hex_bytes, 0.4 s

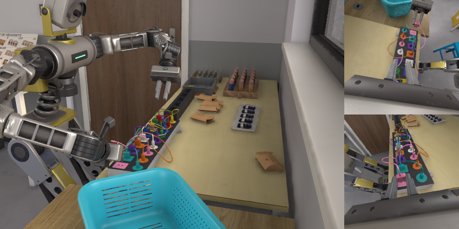R -176 481 955, 22 51 83, 97 0 -26, 22. L -41 371 1222, -18 74 -64, -96 0 26, 22. Base. Camera 1320, 0 34 94, 100 0 0

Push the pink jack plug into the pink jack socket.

7C080A892800800800FFE800800800800800800CD4800800800
